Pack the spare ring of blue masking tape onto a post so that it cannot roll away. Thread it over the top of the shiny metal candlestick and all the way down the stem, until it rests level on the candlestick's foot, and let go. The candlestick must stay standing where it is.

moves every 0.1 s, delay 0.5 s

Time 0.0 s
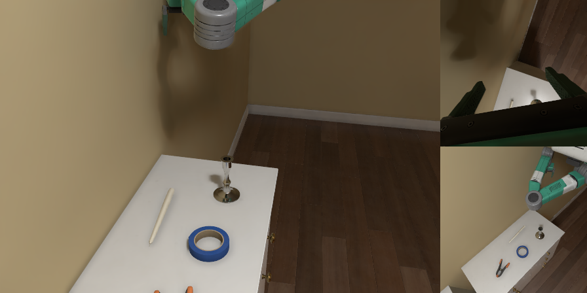C531 R468584579486597521594507532110e497553487

hold
R498503495500499500500
R495508487501497501500
R491516475501494501500
R489524463501491502495
R489528454502489503500
R493530451502487503494
R497531449502486504500
R500530448502485504494e573523497
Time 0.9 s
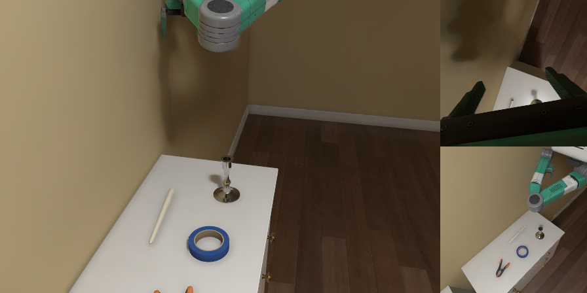C531 R466587575484596522593507536110e503556484

R503530447502485504500
R506529448503484504494
R509529449503483504500
R511528449503483504494
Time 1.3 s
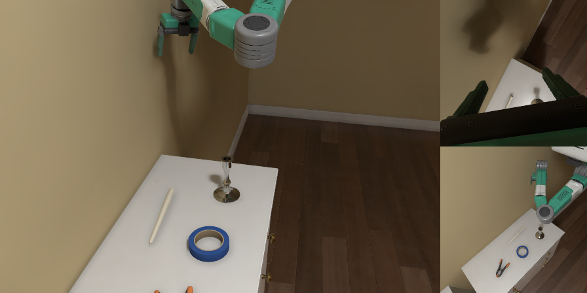C531 R463598556477595521586509551099e528564478

R513528449502483504500
R516527448502482504494
R517527449503482504500e552511528
R517527449503482504494
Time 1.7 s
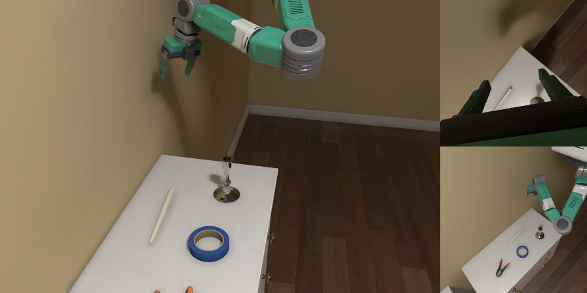C531 R465610536468593520572511568087e557571480

R518527450503482504500
R520526450502481504494
R521526450503481504500
R522526449503482504495
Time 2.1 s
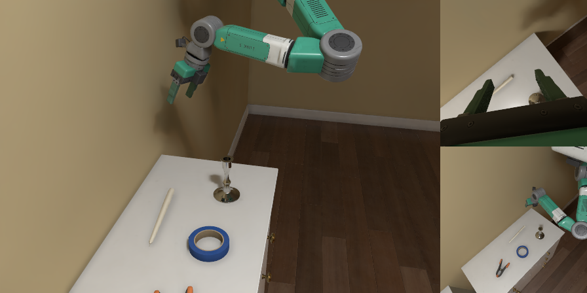C531 R470621516459590515554511584075e579575489

R522526449503483504500
R522527450502483504494e514512523
R521528450502483504500
R521528451502483504494
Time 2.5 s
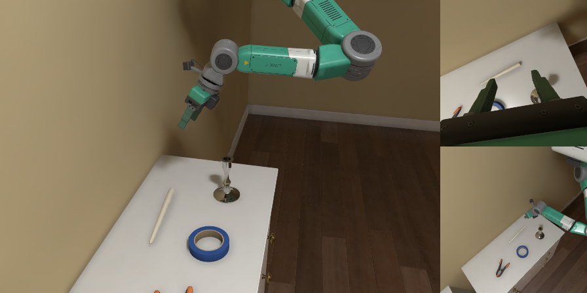C531 R478631497452587507531509595063e592578500

R521528451502484504500
R520530451502485504500
R518532452502486503500
R516533452502486503500
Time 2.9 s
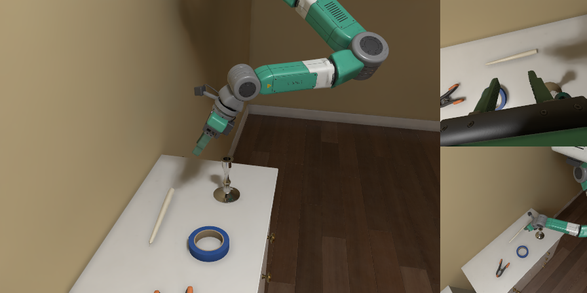C531 R486642477446584499508506599052e598582508

R514536454502488502500e481516498
R511538456501489502500
R506539462501492501500
R502540468500496501500
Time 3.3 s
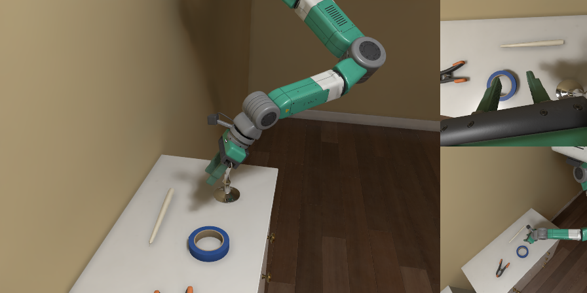C531 R494653458443581491488503599046e597586511

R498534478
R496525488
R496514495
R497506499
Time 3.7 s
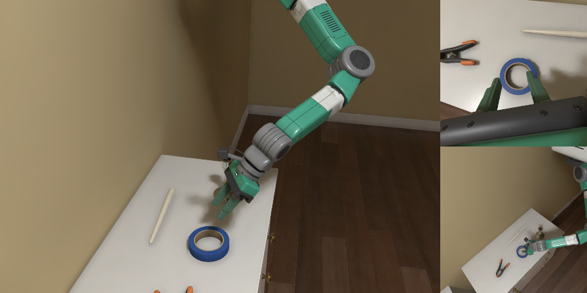C531 R499668441442580485473499596046e589591509

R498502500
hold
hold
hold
